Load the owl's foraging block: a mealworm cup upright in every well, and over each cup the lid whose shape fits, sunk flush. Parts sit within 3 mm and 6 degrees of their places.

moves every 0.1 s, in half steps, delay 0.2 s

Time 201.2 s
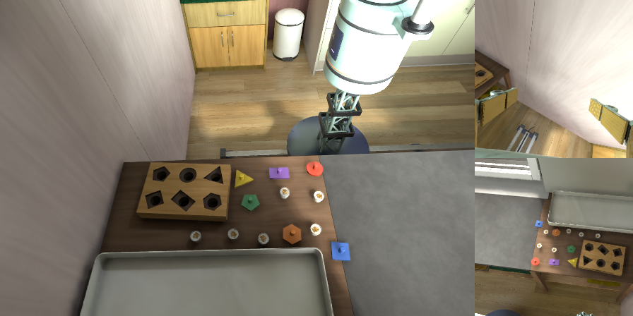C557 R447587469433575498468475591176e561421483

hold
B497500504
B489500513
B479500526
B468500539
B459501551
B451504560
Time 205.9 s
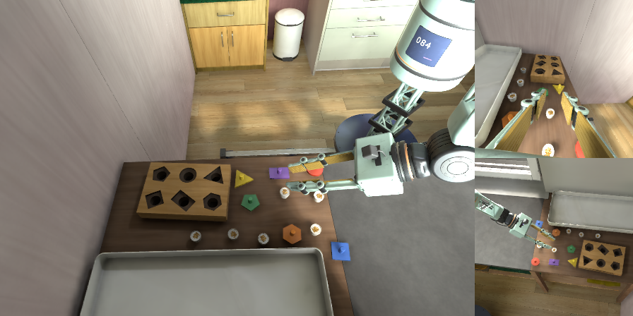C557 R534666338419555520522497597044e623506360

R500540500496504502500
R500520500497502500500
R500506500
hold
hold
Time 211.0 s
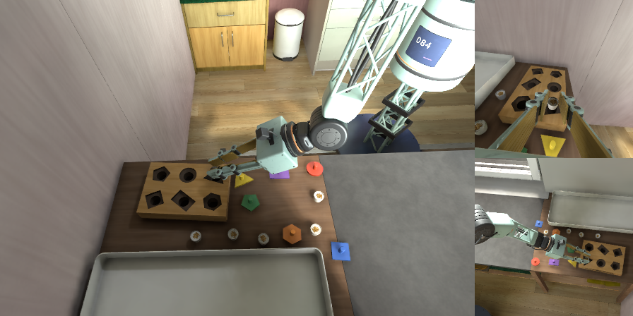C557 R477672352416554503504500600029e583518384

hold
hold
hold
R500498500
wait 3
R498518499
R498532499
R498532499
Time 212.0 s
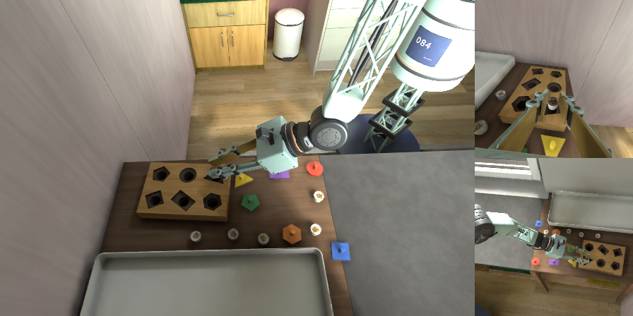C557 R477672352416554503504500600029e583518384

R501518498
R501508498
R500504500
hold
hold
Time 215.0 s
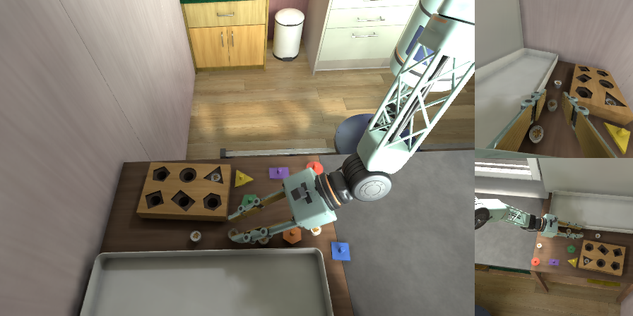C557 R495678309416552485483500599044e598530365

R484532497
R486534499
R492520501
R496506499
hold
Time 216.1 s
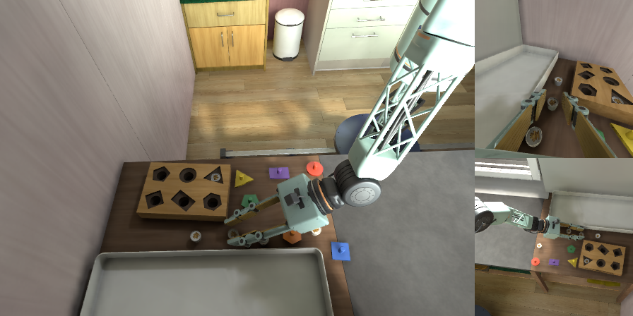C557 R491685308416552485483500599044e596536365

hold
hold
R500488500
R499466502
R494444511500502500500
R484430523
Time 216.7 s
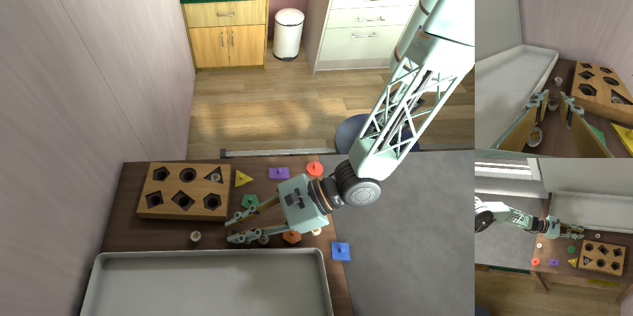C557 R491684308416551485483500599029e596536365

R469444545501504498500
R452472569501506498500
R446496577500506500500
R451502571
R464502551500504500500
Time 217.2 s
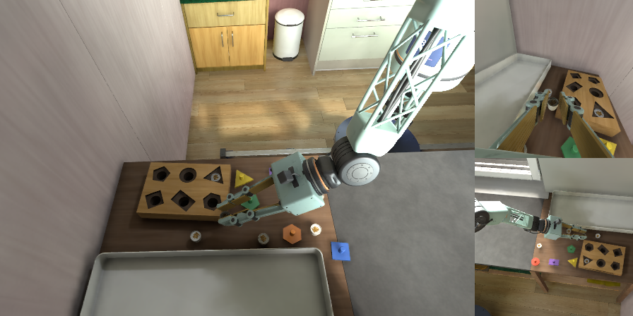C557 R485670318415552488485500599029e593523372

R477506535
R488506518
R495504509
hold
hold
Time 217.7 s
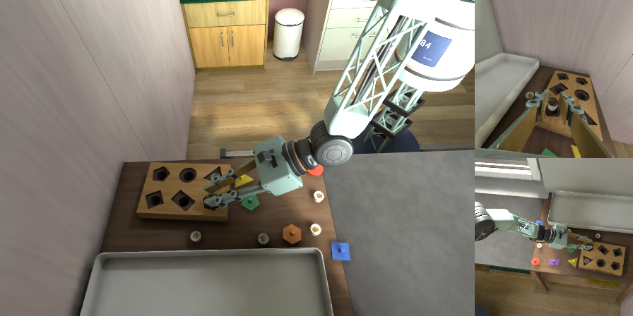C557 R476671330415552489488500599029e585522379

hold
hold
hold
hold
R500518500
R500532500
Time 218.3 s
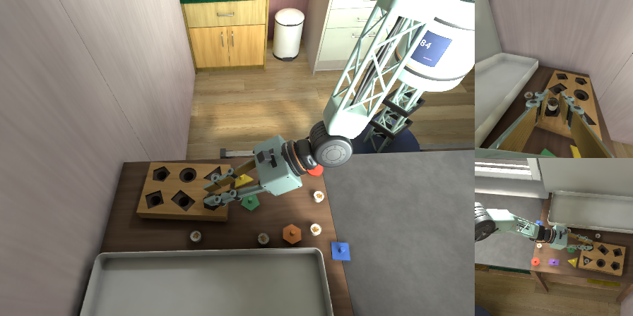C557 R476671331415552490488500599029e585523379

R498534499
R498520499
R500510500
hold
hold
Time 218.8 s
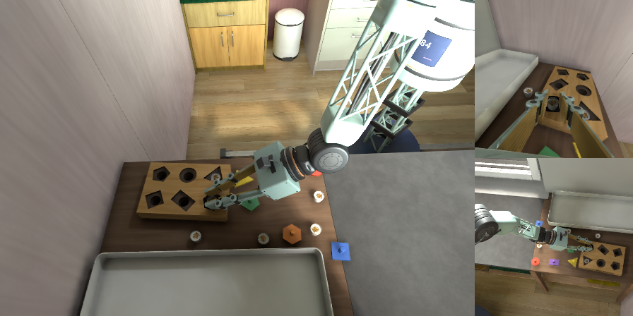C557 R476678331415552490488500599029e584528377

hold
hold
R500500500500500500515
hold
hold
hold
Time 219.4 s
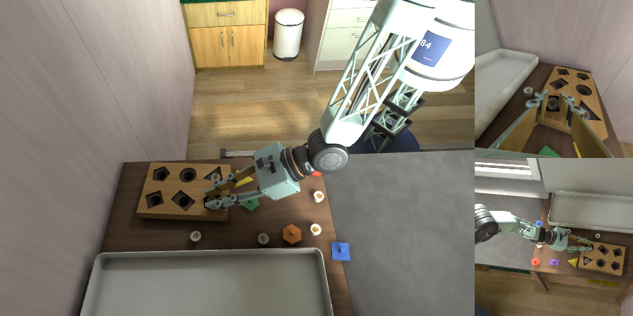C557 R476678331415552490488500599031e584529377

hold
hold
R510496498
R526486493
R550482486500502500500
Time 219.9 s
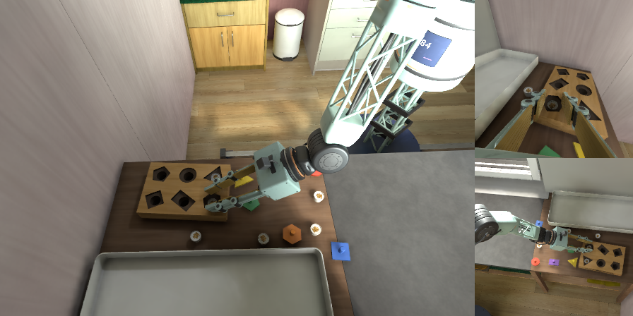C557 R476678331415552490488500599044e584529377

R572486481500506500500
R587492475502508501500
R595496474503508500500
R598498474501510498500
R599500472501512498500
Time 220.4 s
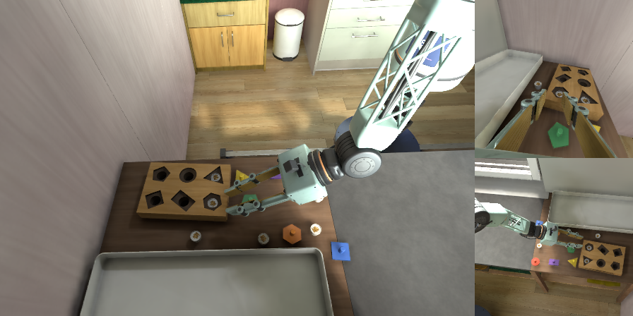C557 R494674326415552492491500600044e594523371

R599502472501512498500
R599502472503512500500
R599500472503510500500
R599502472501510498500
R600502475501512498500
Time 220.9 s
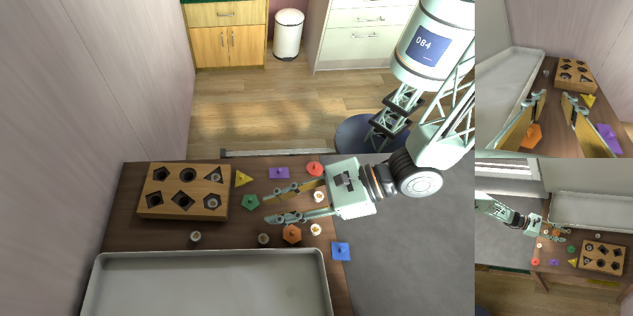C557 R520674319415552499499500600044e613521359

R599504472501510498500
R592506474501508498500
R579510479501508498500
R558516482
R534518489501504498500
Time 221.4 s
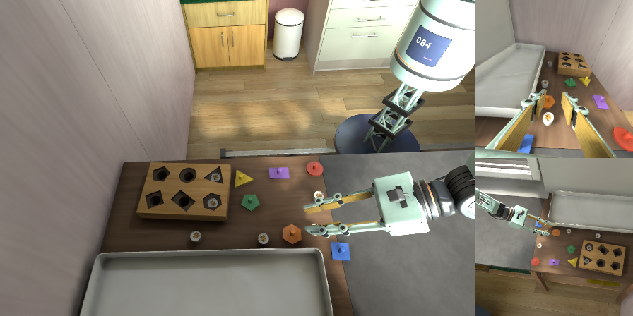C557 R546675312415553505506500600044e633521349

R517514495
R506508499
R502504501
hold
R500500500
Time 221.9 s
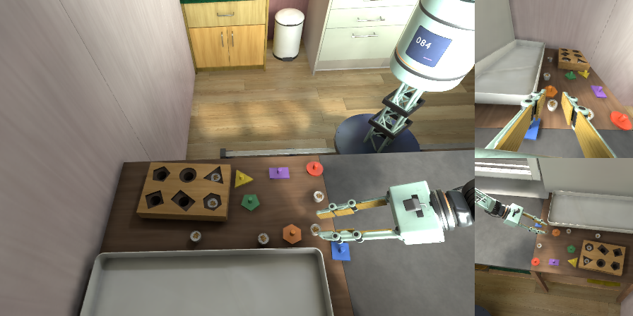C557 R553678310416553508509500600044e639524345

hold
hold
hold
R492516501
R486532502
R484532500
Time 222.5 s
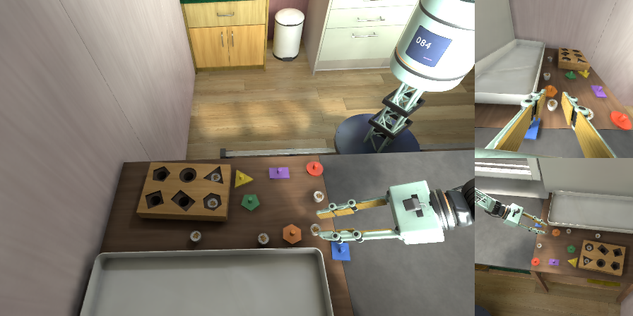C557 R553679310416553508509500600044e639524345

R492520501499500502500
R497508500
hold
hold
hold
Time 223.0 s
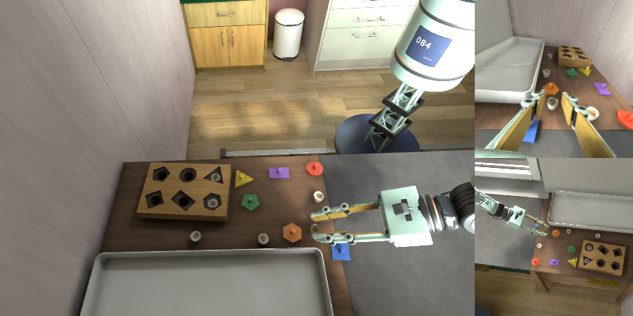C557 R550685310415553508509500600044e637530344

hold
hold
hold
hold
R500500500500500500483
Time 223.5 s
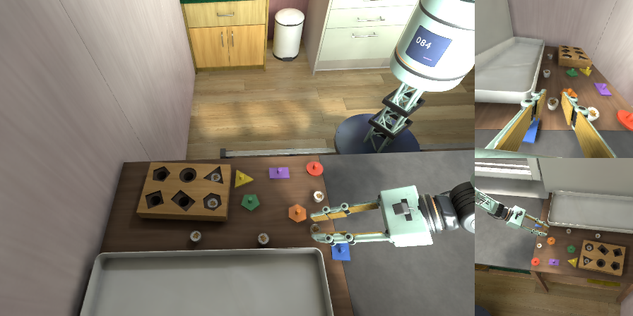C557 R550685310415553508509500600044e637530344

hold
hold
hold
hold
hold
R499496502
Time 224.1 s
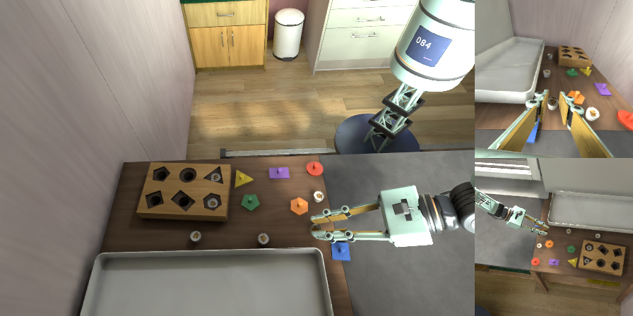C557 R550685310415553508509500600029e637530344

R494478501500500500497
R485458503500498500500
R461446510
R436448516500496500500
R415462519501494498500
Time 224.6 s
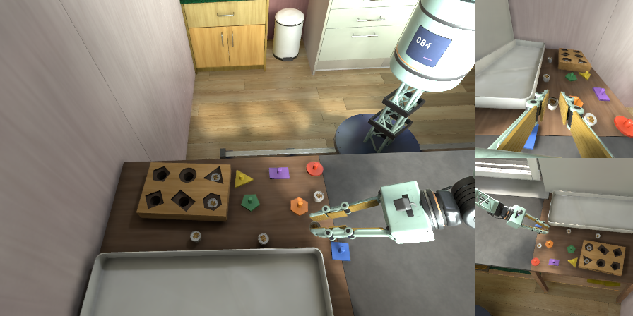C557 R548678311415553507508500600029e636526345

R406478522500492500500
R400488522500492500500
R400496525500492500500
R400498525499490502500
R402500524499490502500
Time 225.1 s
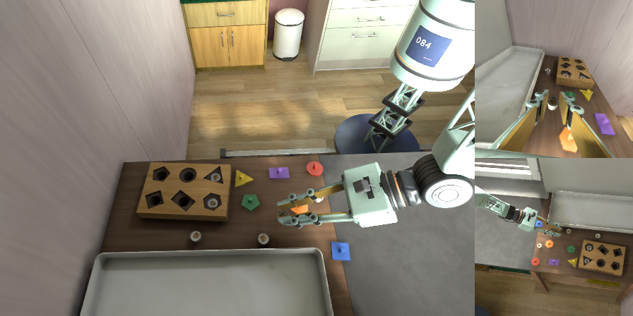C557 R524671316416553503503499600029e620518356

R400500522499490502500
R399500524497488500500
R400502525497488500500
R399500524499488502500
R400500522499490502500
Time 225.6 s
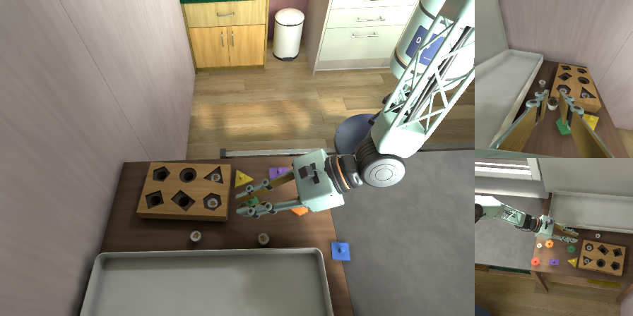C557 R496671323416553496494499600029e601519367

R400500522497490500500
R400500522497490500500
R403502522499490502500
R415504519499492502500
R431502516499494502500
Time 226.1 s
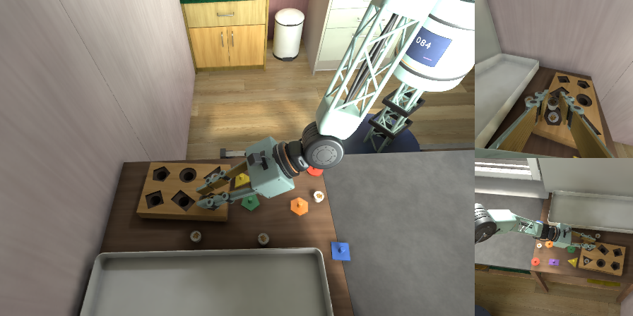C557 R469670329416553489487499599029e584523380

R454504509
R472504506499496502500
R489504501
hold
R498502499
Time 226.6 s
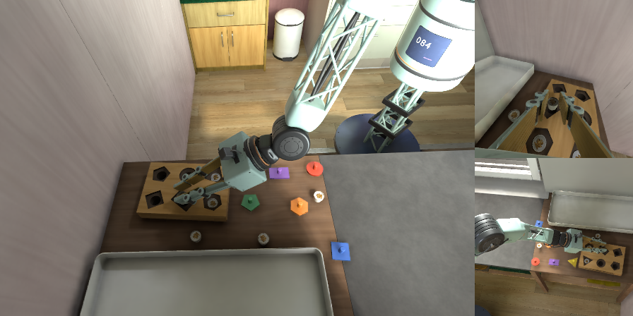C557 R455671332416553486483499599029e575528387

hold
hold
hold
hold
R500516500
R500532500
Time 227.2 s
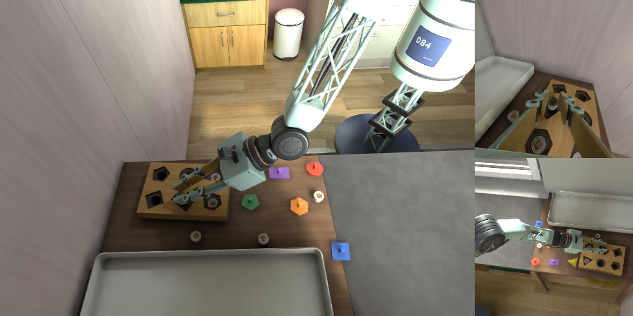C557 R454672332416553486483500599029e574529387

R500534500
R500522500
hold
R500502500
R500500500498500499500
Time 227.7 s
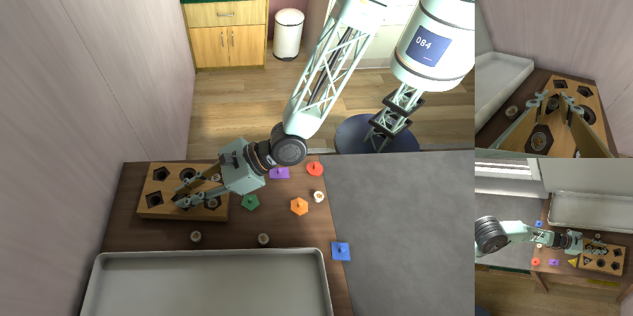C557 R454678332416553486483500599029e573534386

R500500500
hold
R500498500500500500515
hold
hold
